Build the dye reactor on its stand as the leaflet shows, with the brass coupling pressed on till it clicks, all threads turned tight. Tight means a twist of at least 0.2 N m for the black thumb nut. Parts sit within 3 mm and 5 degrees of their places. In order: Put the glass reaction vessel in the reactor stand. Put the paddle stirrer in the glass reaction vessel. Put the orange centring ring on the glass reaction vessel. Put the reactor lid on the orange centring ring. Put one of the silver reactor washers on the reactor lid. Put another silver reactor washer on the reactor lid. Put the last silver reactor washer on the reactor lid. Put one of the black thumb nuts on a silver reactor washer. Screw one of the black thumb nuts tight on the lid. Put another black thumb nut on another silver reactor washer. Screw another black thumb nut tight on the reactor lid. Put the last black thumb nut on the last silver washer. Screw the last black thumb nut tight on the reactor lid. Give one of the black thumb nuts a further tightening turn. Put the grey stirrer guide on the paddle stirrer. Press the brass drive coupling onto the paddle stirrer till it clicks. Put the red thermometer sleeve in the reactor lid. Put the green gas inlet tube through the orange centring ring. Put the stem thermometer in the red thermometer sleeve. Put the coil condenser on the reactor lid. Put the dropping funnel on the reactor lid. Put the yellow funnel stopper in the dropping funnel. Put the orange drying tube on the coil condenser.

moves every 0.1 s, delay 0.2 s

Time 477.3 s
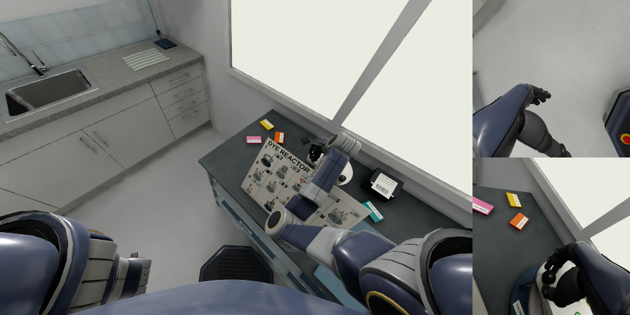C555 R583650354501600499499501600026t513526624i525567625m506568626r490542557l478542552e536625277 L379746237542581460571443459096t515512623i521394624m504394625r487393622l472396602e427633245

R501498499501468501500r500500504l500499502
R501499499501488501500r500500503l500500502
Rt501500500r500500502
Rr500500502l500500502
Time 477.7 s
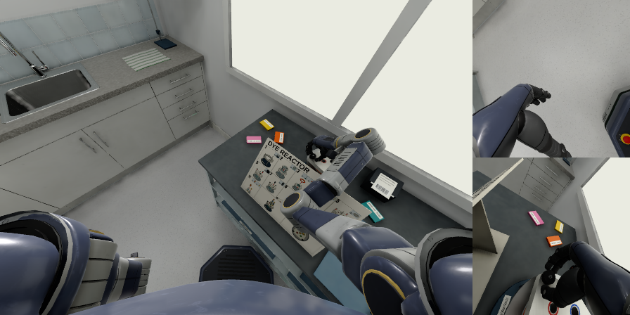C556 R583650354500600501452500587027t514526624i524568625m506568626r490541563l478539556e544621285 L379746236542581460571443459096t515512623i521394624m504394625r487393622l472396602e426633245

Rr500500502
Rr500500502l500500502
Rt500504500i500495500m500494499l501500502
R500500499499501500500
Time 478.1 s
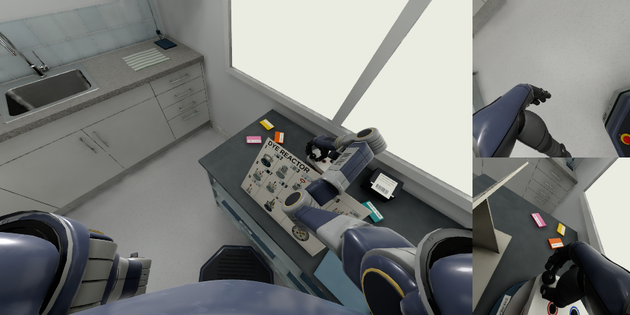C555 R583650354500600501452500587027t515526624i524568625m506568626r490541565l478539558e544621285 L379746237542581460571443459096t515512623i521394624m504394625r487393622l472396602e427633245

Rt500504500i500495500m500495500
R500499499500501500500t500499500i500499500m501500500
R501499499501506500500t502518494i499491497m500492496r500500499l500500499
R501500498500514500500t505537484i497482493m499483491r500500497l500500497
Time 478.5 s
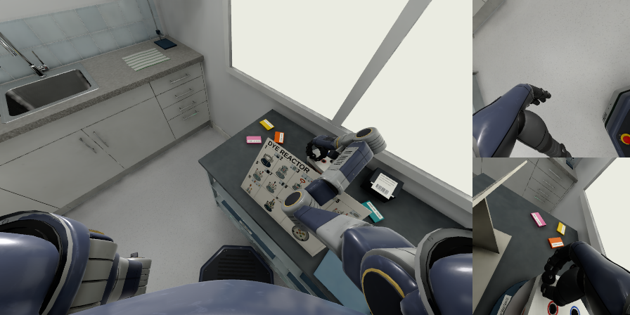C556 R583650354500600500452500588021t515528624i524564626m506564626r490541566l479539560e544621285 L379746236542581460571443459096t515512623i521394624m504394625r487393622l472396602e426633245

R500499498500520500500t507547473i496476489m498477487
R500499499500522500500t508545474r500500497l501500497
R501499499500522500500t510546474i497475489m498475487r500500497l501501498
R501499498500521500500t512546473l501501498
